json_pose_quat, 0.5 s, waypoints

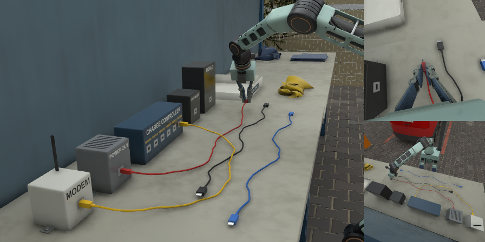R 616 -327 916, 2 -50 -87, -100 -5 1, 11. Base. Camera 235 1278 1345, 37 -88 -31, -92 -38 -4
{"arm": {"position": [0.616, -0.327, 0.916], "rotation": [0.179, 0.702, -0.664, 0.185], "gripper": 0.011}, "base": [0.000, 0.000, 0.000]}

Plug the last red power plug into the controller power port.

{"arm": {"position": [0.632, -0.240, 0.954], "rotation": [0.143, 0.808, -0.531, 0.213], "gripper": 0.000}}
